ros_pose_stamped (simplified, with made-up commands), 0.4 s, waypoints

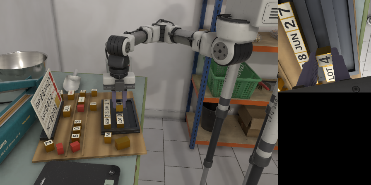R 624 -26 77, 0 1 -100, -100 0 0, 24. Base. Camera 669 707 521, -14 -87 -47, -99 14 3
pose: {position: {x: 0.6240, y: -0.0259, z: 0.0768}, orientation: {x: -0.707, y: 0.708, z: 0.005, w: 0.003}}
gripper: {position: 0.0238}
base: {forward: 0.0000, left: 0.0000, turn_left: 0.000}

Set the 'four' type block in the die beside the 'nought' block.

pose: {position: {x: 0.6239, y: -0.0248, z: 0.0599}, orientation: {x: -0.703, y: 0.711, z: 0.008, w: 0.008}}
gripper: {position: 0.0138}
